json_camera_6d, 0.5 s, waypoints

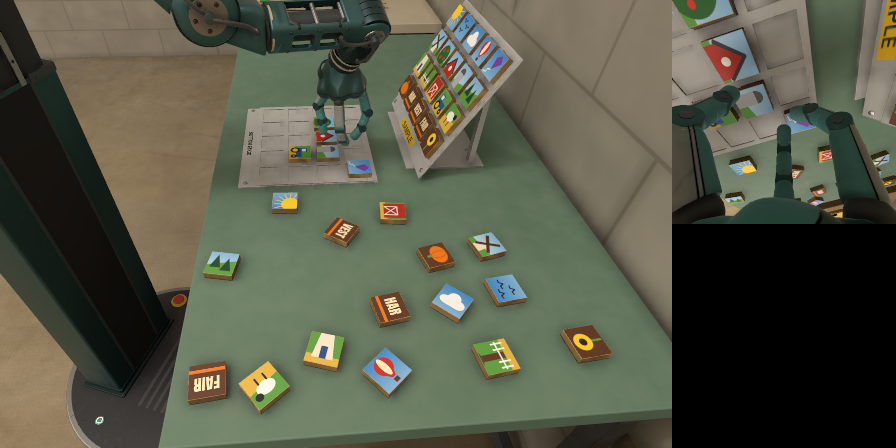R 22 -186 907, 9 76 64, 75 36 -55, 49, tips 0 -65 153, 15 8 151, -15 8 151. Base. Camera 1378, 1 -72 -69
{"arm": {"position": [0.022, -0.186, 0.907], "rotation": [0.651, -0.532, 0.541, 0.753, 0.364, -0.548], "gripper": 0.049, "thumb": [0.000, -0.065, 0.153], "index": [0.015, 0.008, 0.151], "middle": [-0.015, 0.008, 0.151]}, "base": [0.000, 0.000, 0.000]}

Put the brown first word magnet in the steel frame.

{"arm": {"position": [0.067, -0.110, 0.826], "rotation": [-0.060, -0.640, 0.766, 0.986, -0.156, -0.053], "gripper": 0.049, "thumb": [0.000, -0.066, 0.153], "index": [0.014, 0.008, 0.151], "middle": [-0.014, 0.008, 0.151]}, "base": [0.000, 0.000, 0.000]}
